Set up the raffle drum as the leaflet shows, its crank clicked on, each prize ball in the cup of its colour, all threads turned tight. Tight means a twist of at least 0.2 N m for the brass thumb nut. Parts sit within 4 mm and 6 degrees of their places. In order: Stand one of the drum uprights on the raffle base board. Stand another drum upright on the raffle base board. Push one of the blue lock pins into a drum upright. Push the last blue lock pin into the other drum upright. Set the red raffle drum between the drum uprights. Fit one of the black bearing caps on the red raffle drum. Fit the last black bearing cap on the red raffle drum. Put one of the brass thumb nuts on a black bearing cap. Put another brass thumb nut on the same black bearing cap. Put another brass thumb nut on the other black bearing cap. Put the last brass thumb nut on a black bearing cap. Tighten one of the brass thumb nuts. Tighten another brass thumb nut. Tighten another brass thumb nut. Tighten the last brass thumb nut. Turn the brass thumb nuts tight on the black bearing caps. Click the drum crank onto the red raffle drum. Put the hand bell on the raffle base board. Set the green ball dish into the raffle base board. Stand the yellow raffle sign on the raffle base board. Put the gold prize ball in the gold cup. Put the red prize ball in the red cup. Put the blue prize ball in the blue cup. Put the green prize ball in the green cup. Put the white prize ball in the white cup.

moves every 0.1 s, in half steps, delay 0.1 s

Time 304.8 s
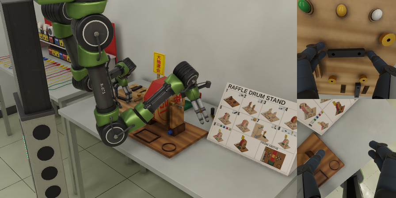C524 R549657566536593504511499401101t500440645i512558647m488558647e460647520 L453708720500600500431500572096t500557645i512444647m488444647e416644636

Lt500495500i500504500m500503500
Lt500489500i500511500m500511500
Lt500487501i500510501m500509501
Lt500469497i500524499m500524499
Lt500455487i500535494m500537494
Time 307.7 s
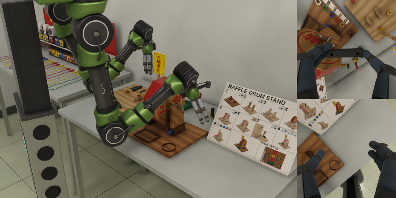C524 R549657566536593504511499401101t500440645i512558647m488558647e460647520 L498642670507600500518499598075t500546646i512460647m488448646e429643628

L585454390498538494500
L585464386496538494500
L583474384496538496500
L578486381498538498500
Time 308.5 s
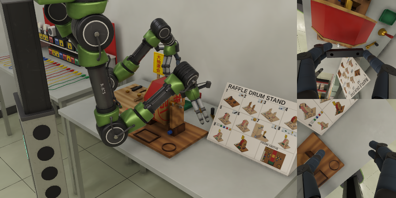C524 R549657566536593504511499401101t500440645i512558647m488558647e460647520 L526636632507600495559500580075t500546646i512460647m488448646e446637619

L520582441509544507500
L502590470509536507500
L491586493508526505500
L488572503506516502500
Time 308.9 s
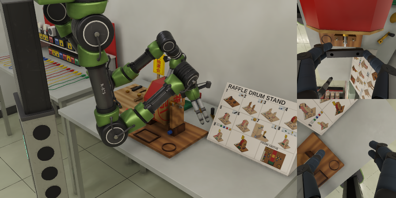C524 R549657566536593504511499401101t500440645i512558647m488558647e460647520 L530649623501600498577500564075t500546646i512460647m488448646e443638615

L490556505
L494534502
hold
hold
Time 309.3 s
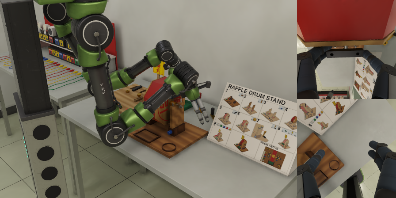C524 R549657566536593504511499401101t500440645i512558647m488558647e460647520 L528658623500600500580499560075t500546646i512460647m488448646e437641615

hold
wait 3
L496498502
hold
hold
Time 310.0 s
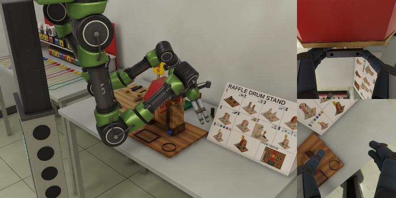C524 R549657566536593504511499401101t500440645i512558647m488558647e460647520 L528659623501600500580499560075t500546646i512460647m488448646e436641615

hold
L502496498
L506494494
L507494489
L507494489
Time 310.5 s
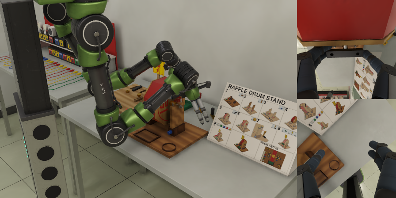C524 R549657566536593504511499401101t500440645i512558647m488558647e460647520 L529658623501600500580499560075t500546646i512460647m488448646e437641615

hold
hold
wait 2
L496502500
L496506502
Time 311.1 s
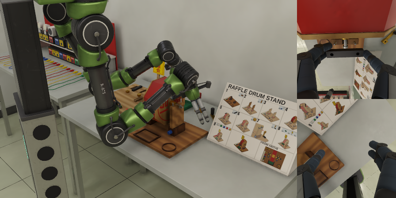C524 R549657566536593504511499401101t500440645i512558647m488558647e460647520 L530658622501600500580499560075t500546646i512460647m488448646e438640615

L494510502
L494512504
L492512505
L494512504
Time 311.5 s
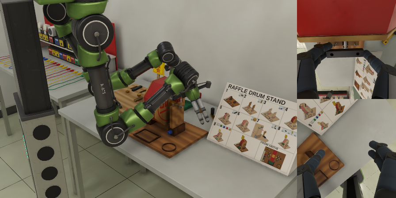C524 R549657566536593504511499401101t500440645i512558647m488558647e460647520 L530659622501600500580499560075t500546646i512460647m488448646e437641615

L494512504
L494512504500502500500
L494512504
L494514502
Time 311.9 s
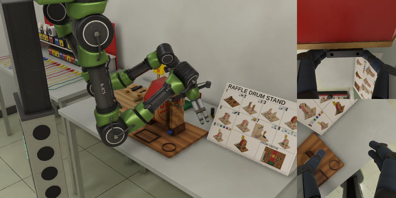C524 R549657566536593504511499401101t500440645i512558647m488558647e460647520 L529661623501600500580499560075t500546646i512460647m488448646e436641615

L496514502
L496514500
L498514500
L498514500
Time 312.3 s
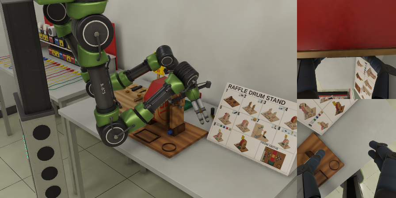C524 R549657566536593504511499401101t500440645i512558647m488558647e460647520 L529664623500600500580500560075t500546646i512460647m488448646e435642615

L498514500
L496512500
L496512500
L498514500
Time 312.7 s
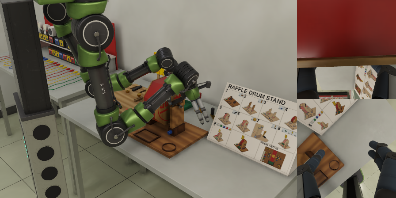C524 R549657566536593504511499401101t500440645i512558647m488558647e460647520 L529666623500600500580500560075t500546646i512460647m488448646e434642615

L498514500
L498512500
hold
hold
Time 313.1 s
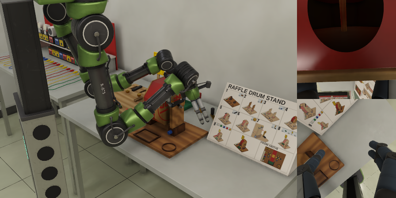C524 R549657566536593504511499401101t500440645i512558647m488558647e460647520 L529669623500600500580499560075t500546646i512460647m488448646e433642615

hold
Lt500495500m500509501
Lt500498500m500503500
Lt500501500i500499500m500499500
Lt500502500i500497500m500498500
Lt500504500i500496500m500497500
L498494500t500505500i500495500m500496500
L498472500t500510500i500485500m500491500
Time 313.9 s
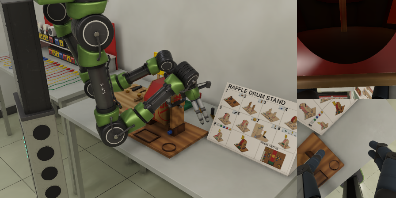C524 R549657566536593504511499401101t500440645i512558647m488558647e460647520 L529669623500600500580499560079t500548646i512458647m488446646e433642615

L500444502498496498500i500486500m500495500
L509420511489482493500m500500501
L522408523479464485500
L532416534471448480500m500503500
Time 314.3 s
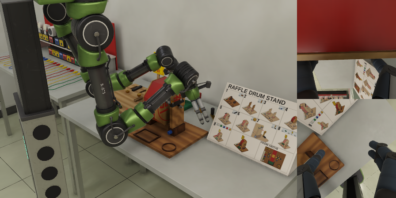C524 R549657566536593504511499401101t500440645i512558647m488558647e460647520 L529662624502600499579499562098t500558646i512444647m488440646e435642615

L537428544462436476500
L535442550460430475500
L534448554458428473500
L530456558458426475500
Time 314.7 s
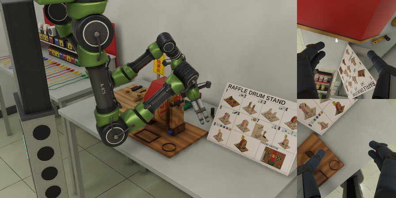C524 R549657566536593504511499401101t500440645i512558647m488558647e460647520 L535650630517597483554505584098t500558646i512443647m488443647e442639619

L528460560458426475500
L526466566458426477500
L523468569458426477500
L521472573458426477500
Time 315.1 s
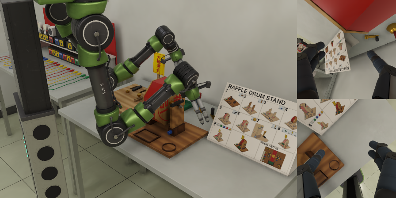C524 R549657566536593504511499401101t500440645i512558647m488558647e460647520 L541643639541587473517522596098t500558646i512443647m488443646e444638624

L517474577458424477500
L513478581461424479500
L510480586461424479500
L506484588461424479500
